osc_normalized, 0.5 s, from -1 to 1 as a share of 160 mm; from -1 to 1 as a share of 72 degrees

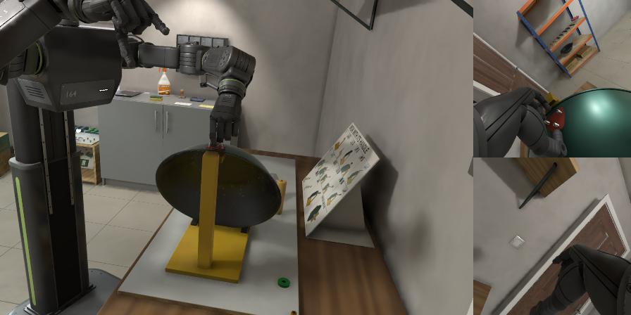R 602 -281 510, 63 0 -77, 77 0 63, 55, tips 13 -7 103, 13 83 106, 5 36 62, -8 33 55, -18 33 50. L 637 -92 299, 1 -4 -100, -32 95 -4, 23, tips 13 -15 91, 14 -64 92, 5 -37 62, -8 -34 55, -18 -33 50. Base. Camera 1010 -741 538, -42 84 -33, 88 47 8

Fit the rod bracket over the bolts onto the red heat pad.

[0.000, 0.001, 0.000, 0.000, 0.000, 0.000, 0.47, 0.008, 0.119, -0.078, 0.006, -0.116, -0.077, 0.000, 0.000, 0.000, 0.000, 0.000, 0.000, 0.000, 0.000, 0.000, -0.082, 0.484, 0.175, -0.020, -0.030, 0.184, 0.44, 0.000, 0.000, 0.000, 0.000, 0.000, 0.000, 0.000, 0.000, 0.000, 0.000, 0.000, 0.000, 0.000, 0.000, 0.000, 0.000, 0.000, 0.000]
